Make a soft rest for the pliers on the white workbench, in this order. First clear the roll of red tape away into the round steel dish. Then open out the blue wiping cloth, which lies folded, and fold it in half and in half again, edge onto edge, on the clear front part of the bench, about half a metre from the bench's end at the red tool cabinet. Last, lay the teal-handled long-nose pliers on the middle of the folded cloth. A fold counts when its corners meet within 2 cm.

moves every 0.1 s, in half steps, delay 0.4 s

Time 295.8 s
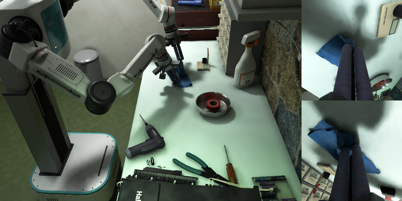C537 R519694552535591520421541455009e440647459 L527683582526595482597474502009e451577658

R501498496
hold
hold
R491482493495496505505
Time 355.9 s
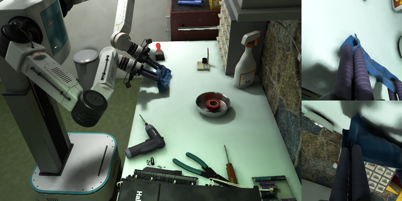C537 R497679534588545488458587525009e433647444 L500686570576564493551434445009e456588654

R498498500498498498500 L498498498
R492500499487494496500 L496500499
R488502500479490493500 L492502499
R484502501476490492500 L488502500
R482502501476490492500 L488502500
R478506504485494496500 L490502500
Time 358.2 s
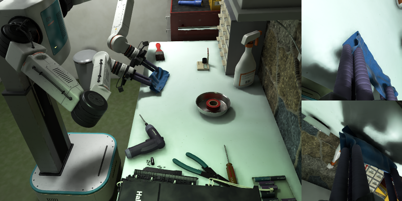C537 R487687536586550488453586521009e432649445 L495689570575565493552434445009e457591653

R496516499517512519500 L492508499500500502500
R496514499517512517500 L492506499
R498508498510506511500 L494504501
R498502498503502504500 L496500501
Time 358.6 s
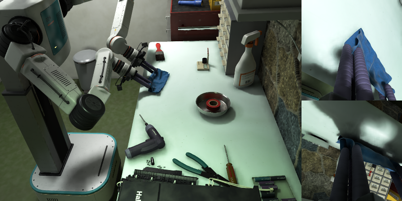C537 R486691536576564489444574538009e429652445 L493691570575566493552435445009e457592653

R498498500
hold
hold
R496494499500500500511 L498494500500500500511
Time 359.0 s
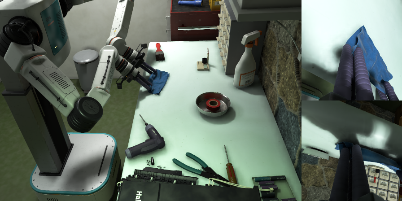C537 R486693535570571490440566546009e427654445 L492693571574567493553436445009e457592653

R495490495500500500517 L496490503500500500517
R490490489 L491488510
R487490484 L488490516
R482488479 L486488523
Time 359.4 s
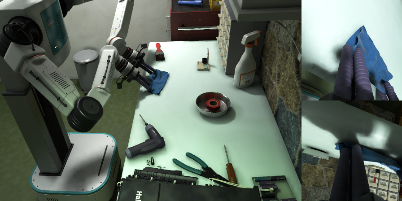C537 R485692535570571490440566546009e427654445 L492692571574567493553436445011e457592653

R480486477 L484486527
R480486475 L484486527e475498535
R481486473500500502500 L487486529500500502500e473490535
R485486472504500512500 L490486526500500514500e471470531
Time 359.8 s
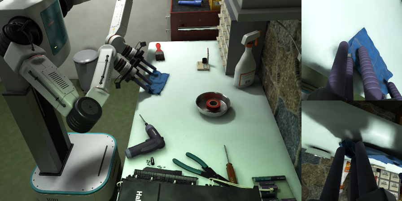C537 R483690532570571490440566546026e426653442 L490690574574567493553436445026e454590657

R492488475508502523500 L493486521500502526500
R500488478512502533500 L499488516498502537500
R507488481514502538503 L502488512497502543503
R507488483514502538500 L501488508497504543500
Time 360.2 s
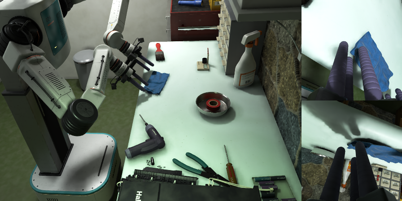C537 R479688527567573491438563547026e424650436 L488687581571570493556438445026e448587665

R506488485514502536500 L501488506498504539500e489432484
R506486485512502533500 L501486508498502535500e498424466
R504486487511500529500 L503486508499502533500e502432461
R502488489511500527500 L503488506499502529500e503458471
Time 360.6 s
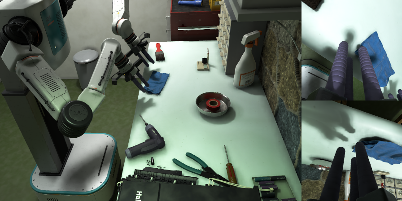C537 R480685522545589498425539553028e422649432 L488685584547588490570456444029e441574669

R502490489509502527500 L501488506499502529500e503492491
R504488489509502527500 L499488508499502531500e506522509
R504488489511500527500 L499488508497502533500e509540515
R504488489510500525500 L499488508497502531500e510542512
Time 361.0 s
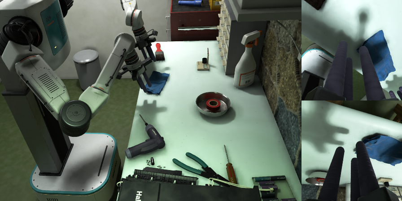C537 R482683520523597506419516556029e423647432 L489683585525596488578473444029e440560663

R501492494507500515500 L497492505499502520500e509528505
hold
hold
hold
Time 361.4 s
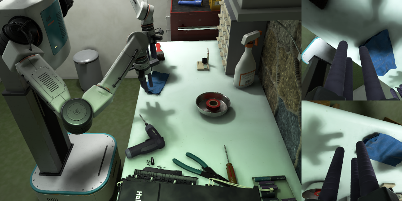C537 R483681517504599513418495557029e425645433 L490680587502599486581490443029e441567666

hold
hold
R500500498
hold
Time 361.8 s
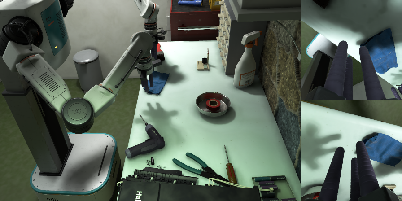C537 R483680517502599514418493557029e425645433 L489680587499599486581493442029e441568666

hold
hold
R505482483498498500504
R512464465496496499509 L497498494500502500507
R518452450495492497500 L496500474502514498500
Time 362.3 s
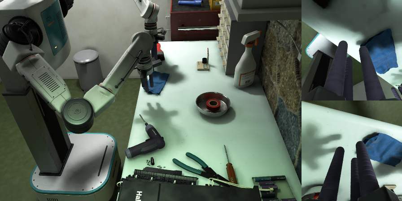C537 R483680517502599514418493557029e425645433 L489680587498599487581493442029e442568666

R522446438493490497507 L494502452506528497515
R528450422493490497500 L491502433508540497500
R534462413493488497504 L489504423507546495503e551504429
R537476407491488497500 L487508423507544495500e547508431
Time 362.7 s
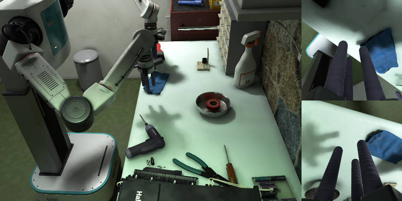C537 R486674511502599512416496554038e426640429 L489680585498599487579493439035e443567664

R540484402491488495505 L488510431507542495503
R540488402491488495500 L488512437506540497500
R540488400491488495504 L486514439506538497500
R542488402491488495500e487480482 L489512447505534495500
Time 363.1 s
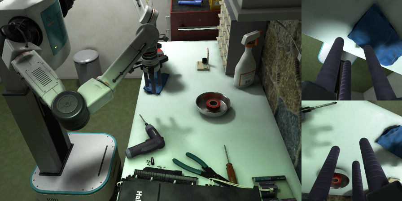C537 R494666492504600506412500547047e424629421 L487682569498600494555496417047e453567650

R541490404491488495503 L489510457504528497500
R538490411491488495500 L494504477502516498500
R534488421491490495500 L497500494500504498503
R523490443493494497500
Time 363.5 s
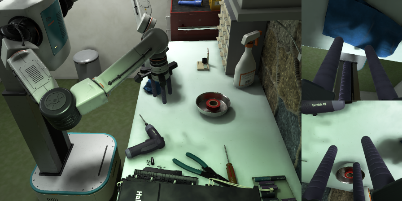C537 R503664470506600501408505538056e420622415 L485685556500600499528500404050e460568635

R514492465495496497500
R506496485498498498500
hold
hold
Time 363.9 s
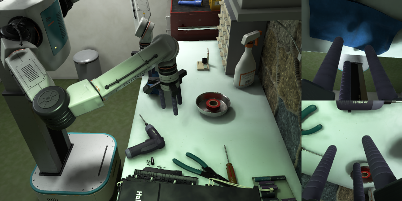C537 R511662452509600496405509531059e418618412 L484686553500600500522500402051e461568632

R498498502
hold
hold
hold
hold
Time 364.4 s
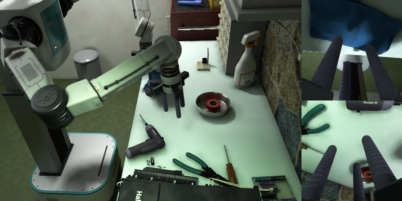C537 R512662450509599495405510530059e418618412 L484686553500600500522500402053e461568632

R497496505 L499498504
R497494507
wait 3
L498518502e508522499
L498536502
L498538502
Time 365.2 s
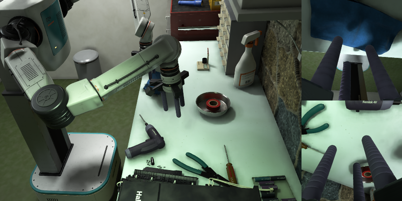C537 R512662450509599495405510530059e418617412 L484686553500600500522500402053e461568632

L498530502
L498524502
L498518502500500500491
L500510502
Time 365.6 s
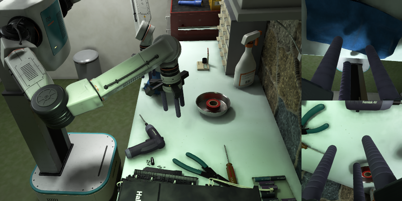C537 R512662450509599495405510530059e418617412 L484692553500600500522500402053e463572631

L502502502500500500490
L502502502500500500490
L504502501500500500490
L502502502500500500490
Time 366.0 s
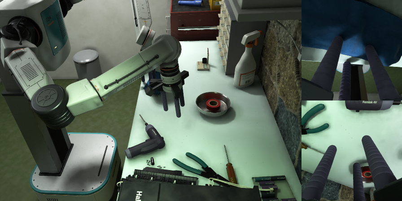C537 R512661450509599496405510530059e418617412 L485696553500600500522500402044e464574630

L502502500500500500490
L502502500500500500490
L502502502500500500490
L502502502500500500494
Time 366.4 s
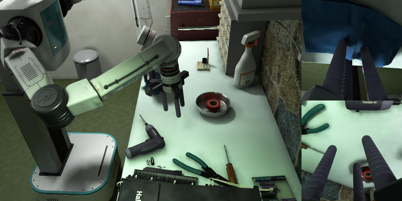C537 R512662450509599496405510530059e418617412 L486696553500600500522500402025e464575630

L502502502
hold
hold
L498502502500502500495
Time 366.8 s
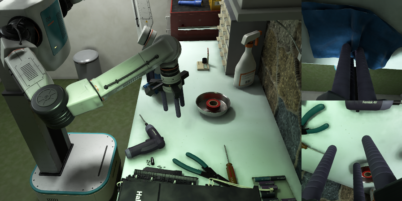C537 R512662450509599496405510530059e418617412 L487696552501600500522500403009e464575629

L498502502500502500495
L498502502500500502495
hold
hold
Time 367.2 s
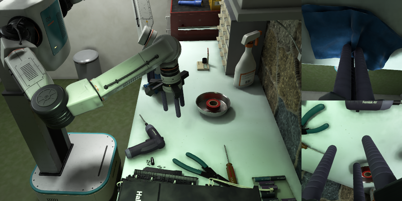C537 R512662450509599496405510530059e418617412 L487696552501600500522500402009e464575629

hold
hold
hold
L498488502e499502506
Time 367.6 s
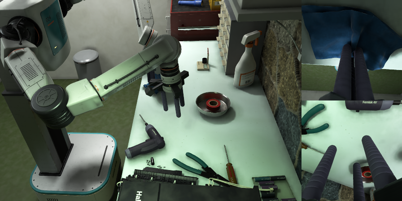C537 R512662450509599496405510530059e418617412 L487696552500600500522500402009e464575629

L498474502e495492509
L500466502e495488507
L500464502
L500464500
L502466498
L503466493498500500500
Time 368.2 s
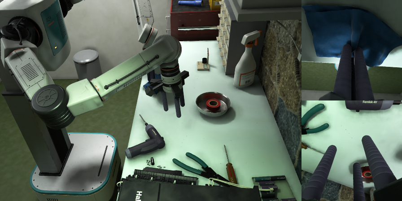C537 R512662450509599496405510530059e418617412 L487692552500600500522500402009e463573631

L502468488494500499500
R498498502 L502470477482498499500
L503470467469496497500e490524550
L504474461463494498500
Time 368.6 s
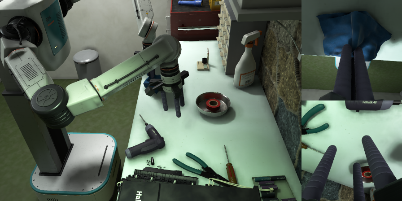C537 R512662450509599496405510530059e418617412 L488684551500600500522500402009e462569631

L505476457461494498500
L504476453461496496500
L506474452461496496500
L507474454461496498500
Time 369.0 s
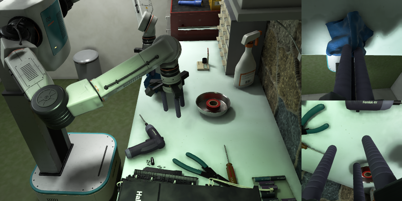C537 R512662450509599496405510530059e418618412 L489678544501598481524481405009e459572640

L505474455461496498500e493552534
L503476457465496498500e493550532
L504480463469496497500
L503486479481496497500
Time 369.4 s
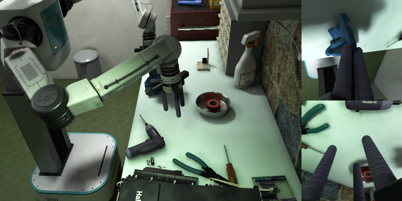C537 R512662450509599496405510530059e418618412 L491673534504589454527454415009e457579649

L499494494492498499500
hold
hold
hold
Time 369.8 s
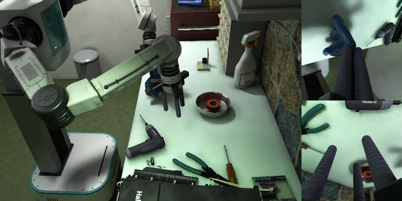C537 R512662451509599495405510530059e418618412 L492669526507577436528437427009e456586654

hold
hold
hold
hold
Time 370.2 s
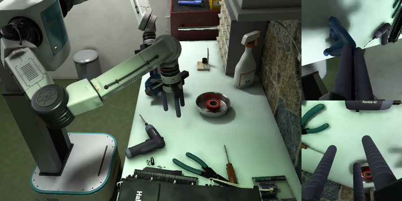C537 R512662450509599495405510530059e418618412 L492669526507576435528436428009e456587654

hold
hold
hold
hold
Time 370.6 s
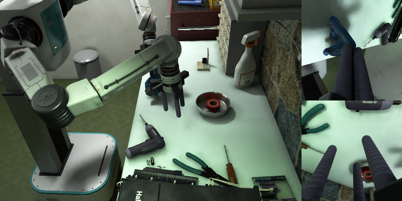C537 R512662450509599495405510530059e418618412 L492669526507576436528437428009e456587654

hold
hold
hold
hold
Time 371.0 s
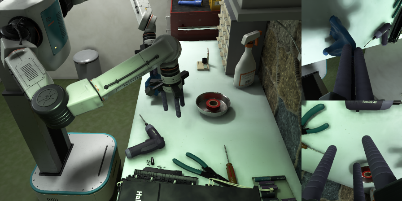C537 R512662450509599495405510530059e418618412 L492669526507576436528437428009e456587654

hold
L499500506485500505500
L500500512467500510500e475568547
L503500518459500511500e468584550
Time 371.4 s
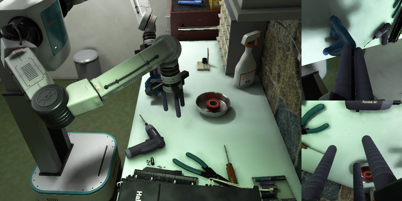C537 R512662450509599495405510530059e418618412 L492669526507576436528437428009e456587654

L506502521461500511500e465588544
L503504520465500510500e463590536
L505504519469500509500e464586528
L505506519473500507500
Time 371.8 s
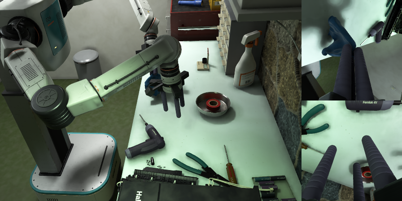C537 R512662450509599496405510530059e418617412 L492669528503563423532426441009e451598662

L503508520475500506500
L503508520477500506500
L502504512485500505500
L499500504
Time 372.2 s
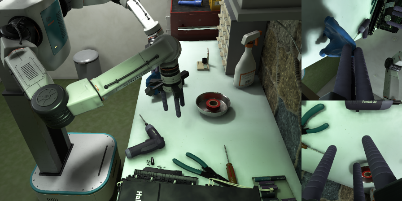C537 R512662451509599495405510530059e418617412 L494671532499544410538417459009e443615669

hold
hold
hold
hold
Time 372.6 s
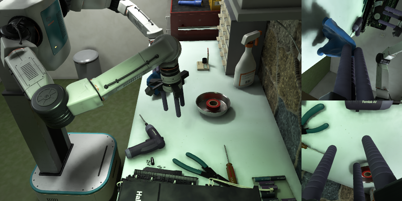C537 R512662451509599495405510530059e418617412 L495672535498533406541414469009e439624670

L498498498
hold
hold
hold
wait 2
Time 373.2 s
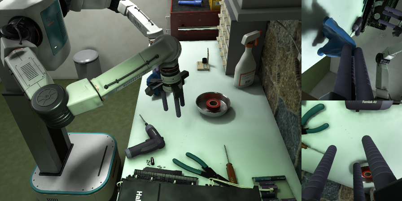C537 R512662451509599495405510530059e418617412 L495672534497533406541414469009e439624670

L500508510500502500500
L503518520500504500500
L506522523500504502500
L506522523500504502500
L504520526502506502500
L505518528
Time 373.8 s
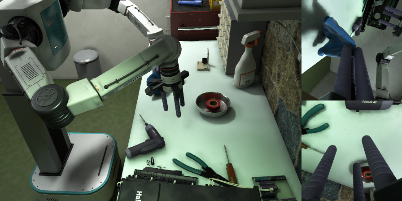C537 R512662450509599495405510530059e418617412 L495674536497533406541414468009e439625670

L507516529504504499500
L507514531506504499500
L507512531506502499500
L507512531506502499500
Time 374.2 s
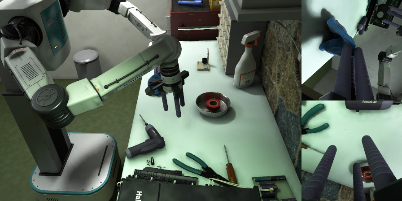C537 R512662451509599495405510530059e418617412 L497679541493534406541415466009e438626671

L507510529506502499500
L507508527504502499500
L503504516502502500500
hold
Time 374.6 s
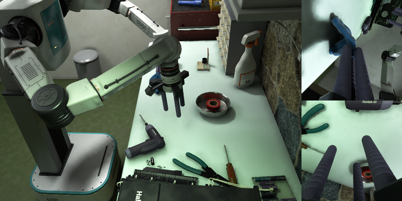C537 R512662451509599495405510530059e418617412 L499682548491538408540416462009e437625672

L498498500
hold
hold
L502508514512502498500
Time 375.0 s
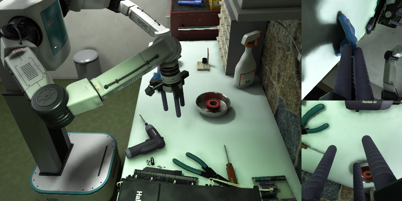C537 R512662451509599495405510530059e418617412 L500684552490540409539417460009e437624672

L506518525521504494500
L509522529525504494500
L507524529528504495500
L507524527532506495500
L506524525532506495513e518476489
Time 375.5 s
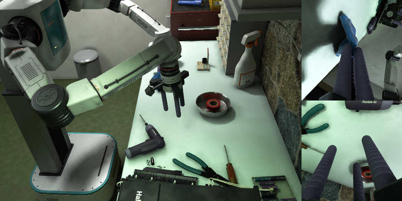C537 R512662451509599495405510530059e418617412 L501685554489545411537419455009e438621672

L503512516522504496500
L499500506508502499517
L499492504
L500490510502500500500
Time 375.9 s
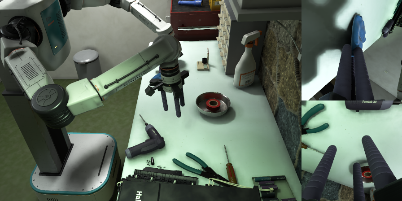C537 R512662451509599495405510530059e418618412 L503691561488563423532429437009e441615671

L503482518510500496500
L504472524517500495500
L505464528523500494500
L504462534528502495507
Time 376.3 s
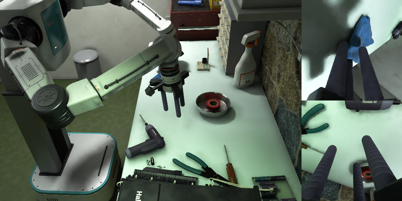C537 R512662451509599495405510530059e418618412 L503692563488568428531433432026e442614671

L504454548536504494500
L502446560541504491510
L503442564545502490500
L503444564545502490500e503444493
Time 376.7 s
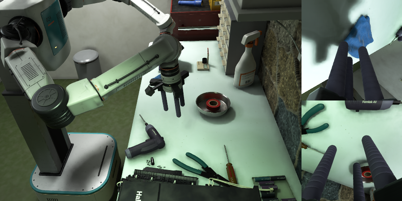C537 R512662451509599495405510530059e418618412 L504686568491578438528442423026e442604673

L503454552535502492500e505460491
L500470535526502496500e508474488
L499484518
L497494507504502501503
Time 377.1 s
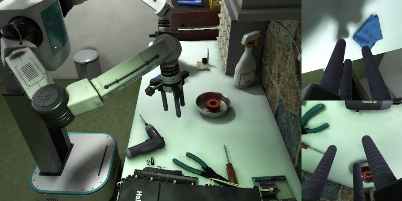C537 R512662451509599495405510530059e418618412 L505674581496593464524466409038e441591673

hold
hold
hold
hold
